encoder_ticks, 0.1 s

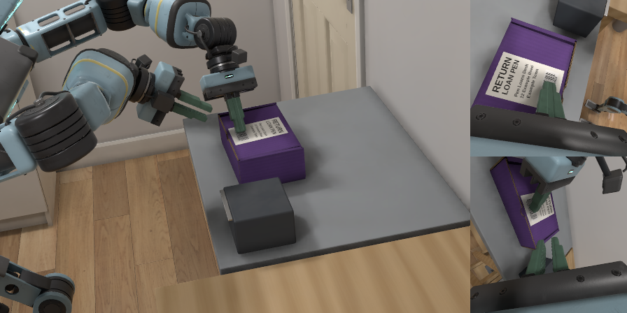R joints 147 20 -100 114 -127 75 2, 577 -1 170, 80 16 -58, 57 11 82, 12. L joints 137 30 -103 79 -60 55 -33, 644 70 88, 16 -56 -81, -96 -28 0, 0. Torso joints 279. Base. Camera 698 -1338 854, -4 86 -51, 99 -1 -11
3726,2277,912,3343,603,2905,2068,12,3612,2388,878,2947,1370,2669,1677,0,279,0,0,2048

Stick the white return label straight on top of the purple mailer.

3726,2277,912,3340,604,2904,2065,12,3607,2385,876,2943,1370,2670,1675,0,278,0,0,2048
